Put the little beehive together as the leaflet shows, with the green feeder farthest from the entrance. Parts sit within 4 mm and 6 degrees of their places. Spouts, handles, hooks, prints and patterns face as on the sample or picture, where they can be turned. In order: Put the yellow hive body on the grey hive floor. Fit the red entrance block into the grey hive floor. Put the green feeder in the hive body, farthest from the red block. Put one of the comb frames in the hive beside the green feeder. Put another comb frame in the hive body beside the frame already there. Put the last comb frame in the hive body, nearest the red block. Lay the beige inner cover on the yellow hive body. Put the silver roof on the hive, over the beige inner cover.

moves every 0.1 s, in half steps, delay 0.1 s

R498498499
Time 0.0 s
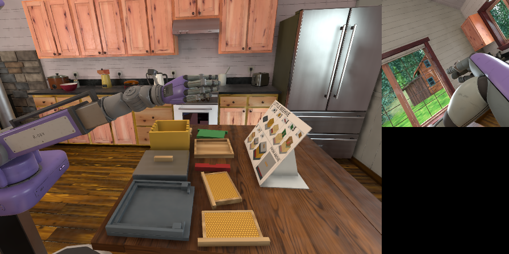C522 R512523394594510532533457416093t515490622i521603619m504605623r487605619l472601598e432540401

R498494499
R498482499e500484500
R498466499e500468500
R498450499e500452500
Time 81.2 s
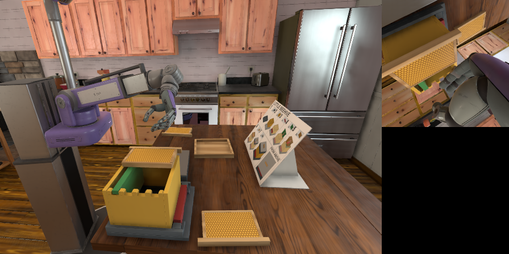C522 R465555402432527432564567463028t516526621i521568623m504570623r488571620l472573608e459525452

R496514514502468527500
R496518514502468524500
R498520515502468524500
R497524517499468525500
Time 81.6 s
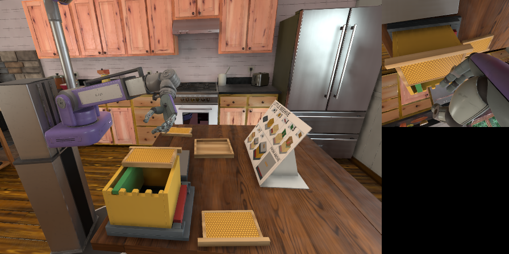C522 R465558404446517418557579478031t515525622i521570623m504571623r488571620l472573608e456529457

R499528518499470525500
R499532521501470526500
R500532523500470528500
R501538526499472529500
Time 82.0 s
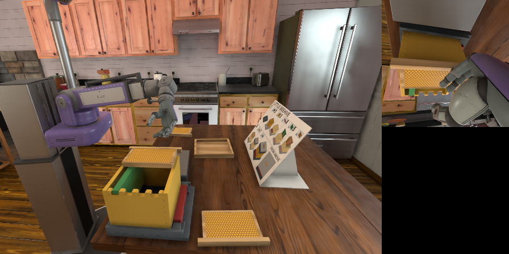C522 R465564408462508408545589489031t515525622i521570623m504571623r488571620l472573608e451536462

R502540524499474532500
R500546519499478532500
R500550512498480534500
R497548501498482534500
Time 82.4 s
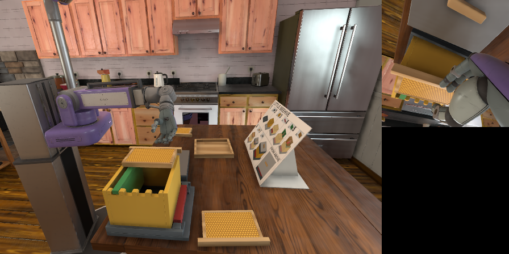C522 R466572412479500402525597494031t515525622i521570623m504571623r488571620l472573608e449545468

R495542490499484532500
R494530480500488528500
R494518475498490522500
R497508482500494512500
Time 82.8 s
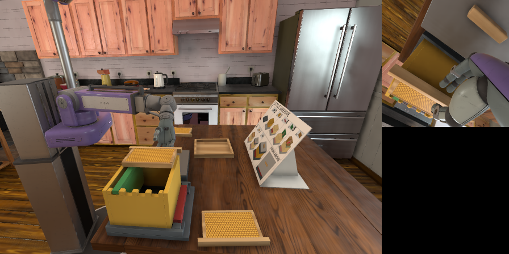C522 R466580410490495401504600494031t515525622i521570623m504571623r488571620l472573608e449553468

hold
R498498499
hold
hold
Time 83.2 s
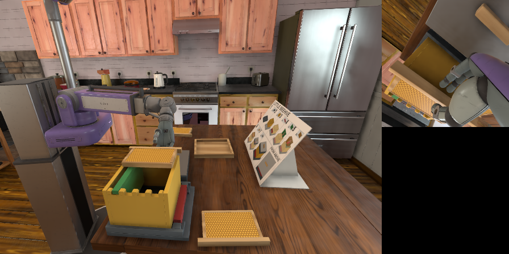C522 R466580408492494401501600494031t515525622i521570623m504571623r488571620l472573608e449555466

R499502490499502502500
R497502482501502503500t500502500i500499500m500498500r500498500l500496500
R498502480501502503500t500506500i500496500m500495500r500495500l500493500
R498500485m500494500r500495500l500493500
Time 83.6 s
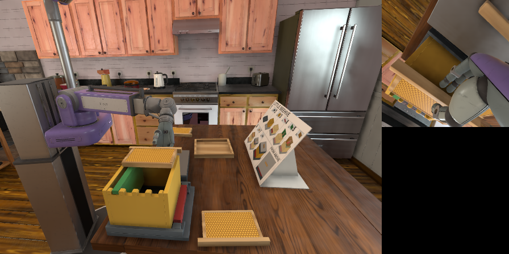C522 R465581406491494401500600494029t515526622i521570623m504570623r488570620l472571608e450555464

Rt500505500i500496500m500494500r500495500l501494500
Rt500505500i500496500m500494500r500495500l501495500
Rt500505500i500496500m500494500r500495500l500496500
Rt500505500i500495500m500500499r500495500l500496500
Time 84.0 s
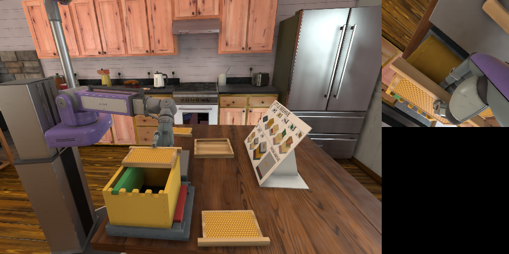C522 R465581404490494401499600494017t515532622i521565623m504563623r488563620l473563608e450555463

Rt500500499i500495499m500501499r500499500l500496500
Rt500503499i500499500m500497499r500498499l500496500
Rt501510496i500497499m500494499r500497499
Rt501517494i500494499m501493499
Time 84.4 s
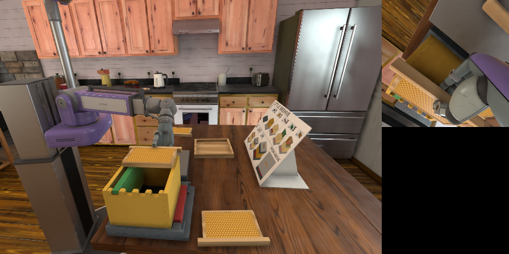C522 R465581404490494401499600494016t515531623i521562623m504562623r488562620l472559608e450555463

Rt502521492i499491498m501493498
Rr500497499
Ri499491498m500493497r500496499
hold
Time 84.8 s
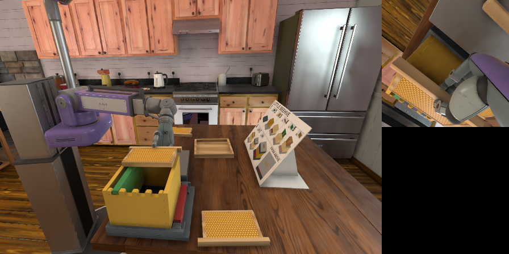C522 R465581404490494401499600494014t515533622i521561623m504562623r487561620l472558608e450555463

hold
R499484497503504495500
R500468496505508489500
R503454490508512479500
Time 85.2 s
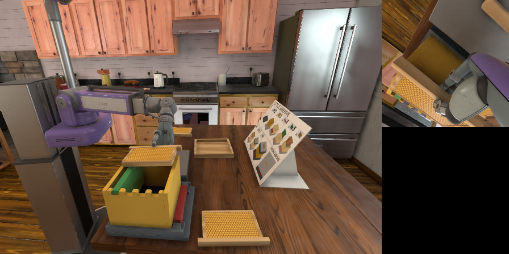C522 R465579404489496401501600496014t516533622i520561623m504561623r487560620l472558608e450554463

R504448486509516473500
R505446480510518468500
R506448475511518467500
R507454474514518466500
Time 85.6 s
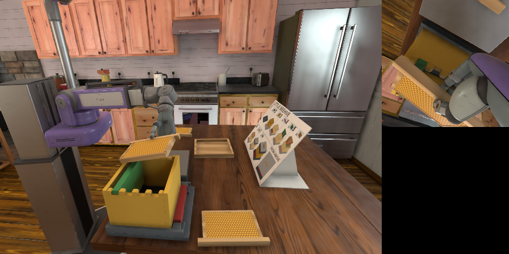C522 R466569401478506403520598501014t516533622i520561623m504561623r487560619l472558608e452542458

R505456473514518466500
R506458471514518466500t500519493
R504460470514518466500
R504462470514518469500
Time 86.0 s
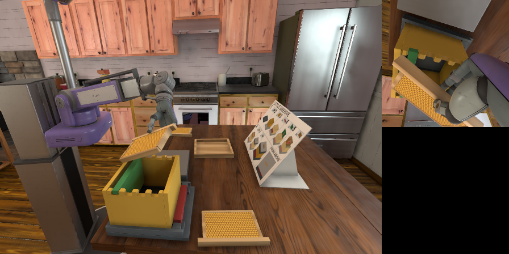C522 R467562396469522408544590507014t516533622i520561622m504561623r487560619l472558608e451530450

R503462469515518467500
R501464468517518468500
R500466469519520469500
R500466469519520472500
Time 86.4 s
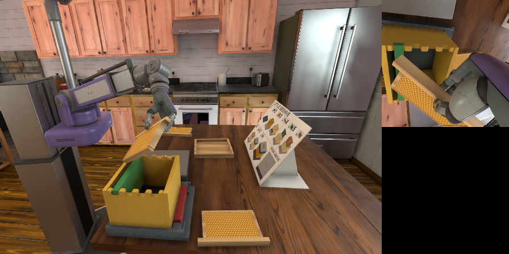C522 R468555390464541416564576510014t516533622i520561622m504561623r487560619l472558608e450520440

R499468471521520473500
R495472474523518474500
R494474475524518472500
R494478475525518473500
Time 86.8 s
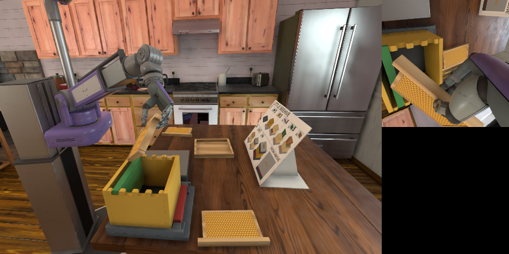C522 R468550385463560429578561511014t516533622i520561622m504561623r487560619l472558608e447510429

R491482476525518473500
R490488478526518476500
R487492478528518477500
R486496480530518478500t499519493i500492498m501493497
